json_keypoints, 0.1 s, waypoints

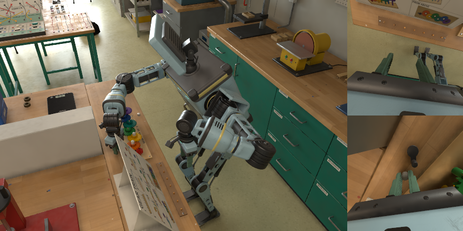R 561 22 20, 0 1 -100, -75 -67 -1, 17. L 343 387 195, 0 0 -100, -9 -100 0, 60. Base. Camera 777 1168 1131, -34 -71 -62, -90 44 -1
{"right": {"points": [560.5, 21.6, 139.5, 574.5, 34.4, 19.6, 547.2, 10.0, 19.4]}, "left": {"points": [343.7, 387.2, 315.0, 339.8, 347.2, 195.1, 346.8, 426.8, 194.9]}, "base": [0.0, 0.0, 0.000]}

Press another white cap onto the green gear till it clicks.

{"right": {"points": [543.9, 10.1, 191.9, 553.3, 20.6, 72.0, 535.0, -0.3, 71.9]}, "left": {"points": [343.7, 387.4, 315.2, 339.5, 347.2, 195.4, 346.6, 426.8, 195.1]}}
